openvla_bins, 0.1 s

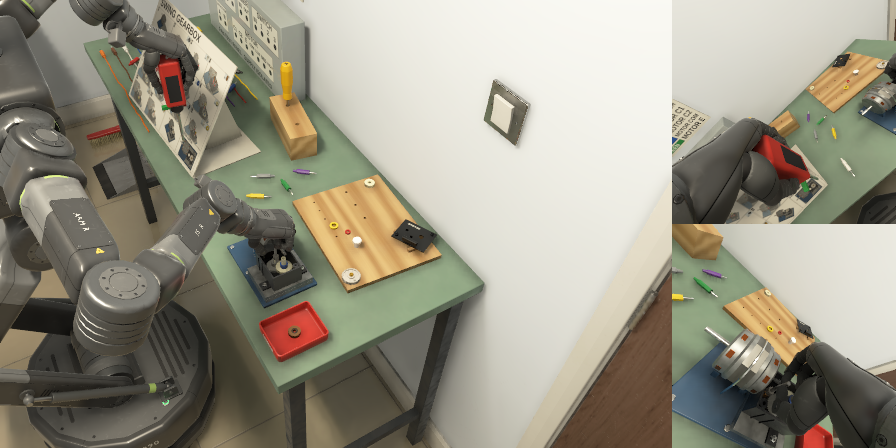R -119 53 1214, 9 71 70, 86 -42 30, 0, tips 20 36 106, 19 53 108, 7 45 63, -11 43 56, -22 42 51. L -339 -289 1244, -3 69 73, -93 24 -26, 36, tips 15 -19 124, 21 -70 125, 4 -70 125, -13 -67 121, -27 -67 109. Base. Camera 992, 3 -69 -72

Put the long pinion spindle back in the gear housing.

128 128 128 128 128 128 0 128 127 128 128 128 128 128 128 128 128 128 128 128 128 128 128 128 128 128 128 128 55 128 128 128 128 128 128 128 128 128 128 128 128 128 128 128 128 128 128
